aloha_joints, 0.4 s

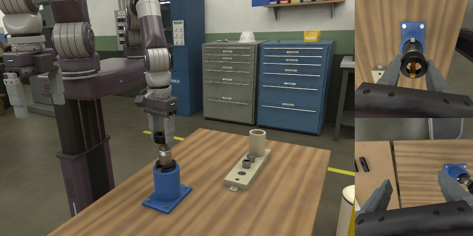R joints 67 8 7 132 0 34 -67, 166 -444 374, 0 1 -100, 0 100 1, 94. L joints -54 65 -15 95 1 35 124, 339 -194 218, -1 0 -100, -95 32 1, 49. Torso joints 940. Base. Camera 693 -882 538, -38 87 -32, 92 39 -5
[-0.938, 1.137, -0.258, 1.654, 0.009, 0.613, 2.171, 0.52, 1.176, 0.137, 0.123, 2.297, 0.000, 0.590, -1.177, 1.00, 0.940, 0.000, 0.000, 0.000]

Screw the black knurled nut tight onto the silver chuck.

[-0.931, 1.152, -0.246, 1.654, 0.005, 0.574, 2.167, 0.42, 1.176, 0.137, 0.123, 2.296, 0.000, 0.590, -1.177, 1.00, 0.940, 0.000, 0.000, 0.000]
